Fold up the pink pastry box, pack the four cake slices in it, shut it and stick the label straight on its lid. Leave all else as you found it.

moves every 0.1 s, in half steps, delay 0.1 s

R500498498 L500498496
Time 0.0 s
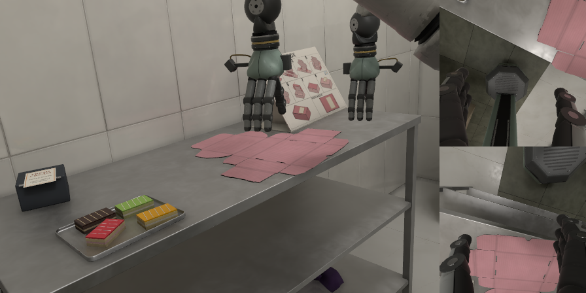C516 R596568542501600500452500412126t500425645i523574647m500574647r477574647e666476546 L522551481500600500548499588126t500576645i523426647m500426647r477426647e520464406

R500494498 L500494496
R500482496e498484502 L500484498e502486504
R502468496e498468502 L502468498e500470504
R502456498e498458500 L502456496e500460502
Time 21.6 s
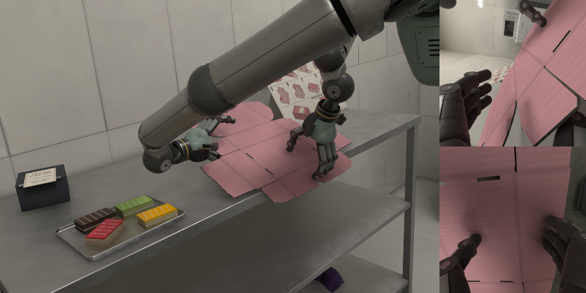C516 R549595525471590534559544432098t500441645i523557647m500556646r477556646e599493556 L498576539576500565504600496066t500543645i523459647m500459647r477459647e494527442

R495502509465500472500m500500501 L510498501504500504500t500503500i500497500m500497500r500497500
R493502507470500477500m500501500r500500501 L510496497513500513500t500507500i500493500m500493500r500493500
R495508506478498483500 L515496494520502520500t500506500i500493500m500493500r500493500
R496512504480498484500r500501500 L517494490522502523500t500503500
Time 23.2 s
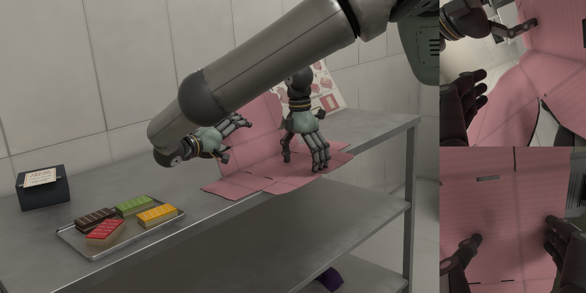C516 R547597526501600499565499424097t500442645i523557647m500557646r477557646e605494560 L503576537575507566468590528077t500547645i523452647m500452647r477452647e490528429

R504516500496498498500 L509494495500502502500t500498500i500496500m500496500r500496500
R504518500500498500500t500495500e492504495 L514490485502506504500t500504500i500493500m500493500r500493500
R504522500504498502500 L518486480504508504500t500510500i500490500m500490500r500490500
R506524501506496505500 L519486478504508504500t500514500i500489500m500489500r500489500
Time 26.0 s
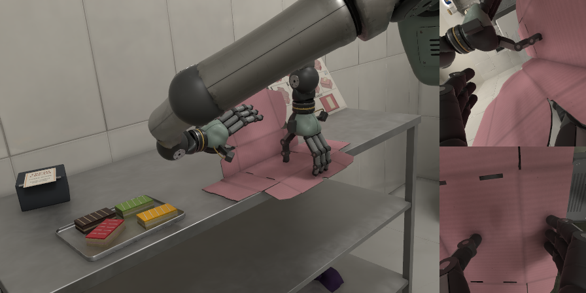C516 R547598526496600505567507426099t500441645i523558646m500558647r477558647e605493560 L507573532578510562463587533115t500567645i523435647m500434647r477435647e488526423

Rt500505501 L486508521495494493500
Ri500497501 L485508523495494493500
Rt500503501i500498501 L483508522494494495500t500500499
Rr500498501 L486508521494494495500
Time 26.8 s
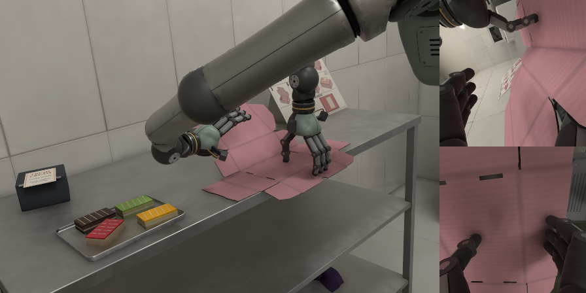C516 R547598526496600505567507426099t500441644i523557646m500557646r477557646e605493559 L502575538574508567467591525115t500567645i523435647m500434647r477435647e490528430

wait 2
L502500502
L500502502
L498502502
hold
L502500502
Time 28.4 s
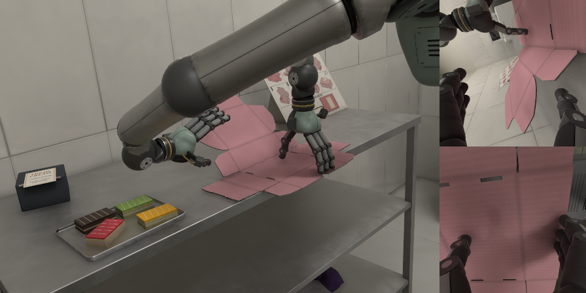C516 R547595527497600504567505426126t500423644i523578644m500578644r477576645e605491560 L484574520572514567463591521126t500579643i523421644m500422644r477422644e484518418

R507484507t500499500i500498501m500497501r500499501 L502524446483520579500t500500501i500501501m500501501r500501501
R521484527t500499500i500499501m500498501r500499501 L519532454480526588500t500499501m500502501r500501501
R535484550498500500500 L527534459480532586500e488436483
R548486574496498500500 L532532469479544578500t500499500i500501500
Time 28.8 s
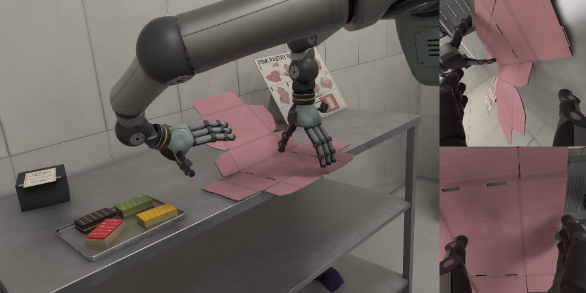C516 R550592531497600504567505426126t500420643i523579644m500578644r477578644e611489564 L485581508560561552422559521126t500580643i523421644m500421644r477421644e479501408

R555490587496498498500 L534528480476554568500
R556494591 L536528486475556564500
R554494589498498498500 L540530486473558563500
R555490587498498498500e562484519 L540528484475558564500
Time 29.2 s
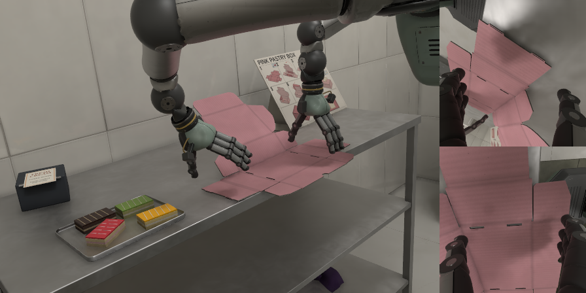C516 R563590552499600501568502427126t500420643i523579645m500578644r477579644e628486571 L492589502529594516416517552126t500580643i523422644m500422644r477422644e479492422

R555494585496498498500e557488514 L538528484477556560500
R545514569e539504510 L525526489484536538500e516488572
R533534550500500498500 L512526497492514517500
R515536524 L504528498
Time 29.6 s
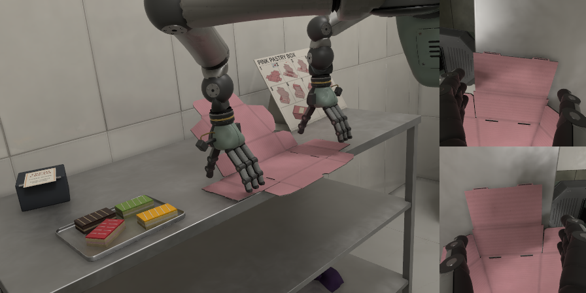C516 R572591567500600499568500427126t500420643i523579645m500578644r477579644e637486574 L497594500501600500431501572126t500580643i523422644m500422644r477422644e482489436

R504530504 L500528496
R500524498 L500514498
R503522494 L504504496500500500500
R516514482500502500500 L514504485
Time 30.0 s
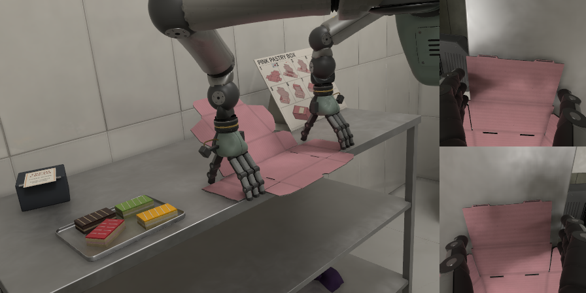C516 R573598568501600500568500427126t500420643i523579645m500578644r477579644e637490573 L497599500500600500432500573126t500580642i523422644m500422644r477422644e482491437

R530504467 L525502475498502498500
R539502456500504500500t500501500 L532502465498504498500
R541500454 L532502463498504498500
R541500456498504500500t500503501 L532502465498504498500t500496502
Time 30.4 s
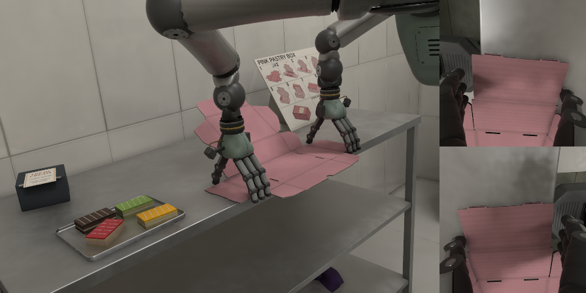C516 R579599562500600500567500426126t500418641i523579644m500578644r477579644e643490574 L502599495500600500433500574126t500583641i523422644m500422644r477422644e481491433

R536500462498504500500e518500502 L530502467498504498500
R523500476 L519502478t500495503
R507500489t500503502 L509502491
Lt500495503
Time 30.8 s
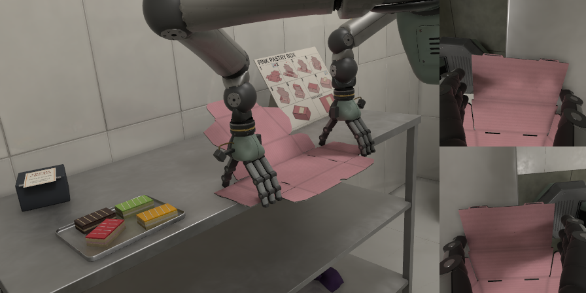C516 R585599555500600500565500424126t500419642i523579644m500578644r477579644e646490575 L506599490500600500435499576126t500582641i523422644m500422644r477422644e481491431

Rt500503502 Lt500494503
R502496498t500504502i500495502m500497501r500499501 L502498496t500495502i500498499m500498499r500498499
R502478498t500506503i500492502m500494502r500495503 L502478496t500497501i500497499r500497499
R500458498500502498500t500506503 L502458496t500494503i500501501m500502501r500501501
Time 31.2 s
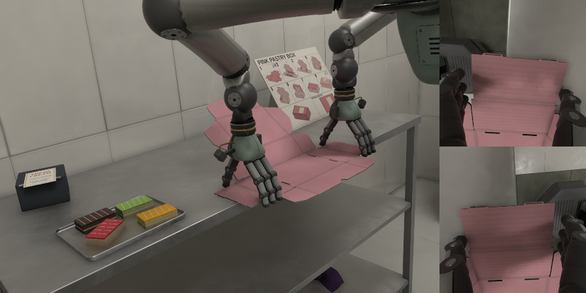C516 R585598555500600500565500424126t500420643i523577645m500577645r477578644e647489575 L506598490500600500435500576126t500580642i523421644m500421644r477421644e481490430

R493450493500510500500i500496501r500494502 L504446496t500494502i500505503m500506503r500506503
R481458486500524500500t500503501i500498500m500496501r500495501 L505446492500496496500t500492502i500510503m500509503r500510503
R461474473500552498500t500503500r500496500 L510456485502476478500t500491501i500511502m500511502r500512502
R442490461500578498500t500503500e433508490 L513472471503456456500t500494500i500511501m500510501r500511501
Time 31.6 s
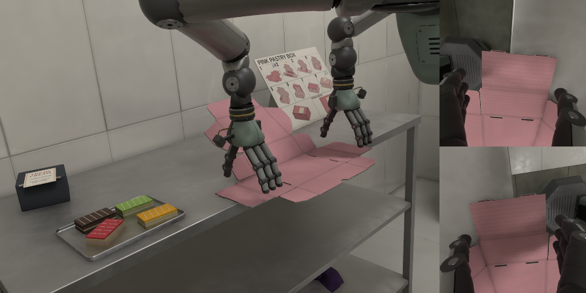C516 R581589553500600500548500412126t500426645i523570647m500571647r477571647e643486574 L508586488507600501429504571124t500571645i523429647m500429647r477429647e479486424

R431498452500590500500e423514487 L514482461504446444500t500498500i500510500m500510500r500510500e490518394
R431498452502590500500t500503502i500498501m500497501r500498501 L517486458506442442500t500498500i500510500m500510500r500510500
R433498454502590500500t500501500i500501500m500500499r500501500e418498477 L521486458506440442500t500495500i500511500m500511500r500510500
R435500454502590500500i500501500m500500499e417496471 L525488457507440440500t500491500i500504500m500504500r500504500
